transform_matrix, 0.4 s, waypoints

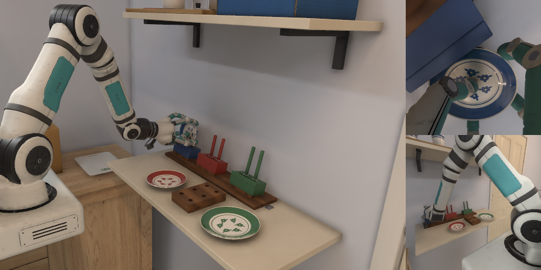R 689 218 106, 97 -1 -23, 23 0 97, 62, tips 0 -4 144, 56 -19 147, 34 46 147, -34 46 147, -56 -19 147. Base. Camera -74 -838 534, 59 74 -32, 79 -61 4
matrix: 0.015 0.231 0.973 0.689 1.000 -0.004 -0.014 0.218 0.001 0.973 -0.231 0.106; gripper: 0.062; thumb: 0.000 -0.004 0.144; index: 0.056 -0.019 0.147; middle: 0.034 0.046 0.147; ring: -0.034 0.046 0.147; little: -0.056 -0.019 0.147
base: 0.000 0.000 0.000

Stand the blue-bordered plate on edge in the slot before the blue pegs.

matrix: 0.002 0.253 0.968 0.689 1.000 0.003 -0.002 0.219 -0.003 0.968 -0.253 0.104; gripper: 0.059; thumb: 0.000 -0.003 0.143; index: 0.050 -0.016 0.147; middle: 0.032 0.045 0.146; ring: -0.031 0.044 0.146; little: -0.050 -0.016 0.147
